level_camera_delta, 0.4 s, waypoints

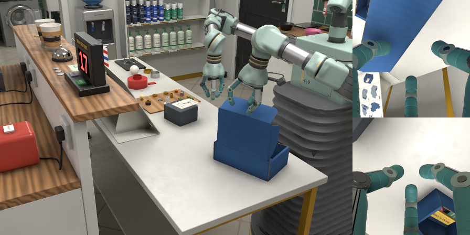R 157 590 1503, 1 100 0, 85 -1 -53, 24, tips 0 -20 147, 18 10 146, -17 10 147. L 229 487 1155, -18 97 16, 31 21 -93, 60, tips 0 38 147, 33 -19 147, -33 -19 147. Base. Camera 1531, 0 42 91, 100 0 0

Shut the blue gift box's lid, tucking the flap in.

R500500500500500500501t500501500i500500500m500500500 L519525521495500494501t500500500i500500500m500500500 B500500500
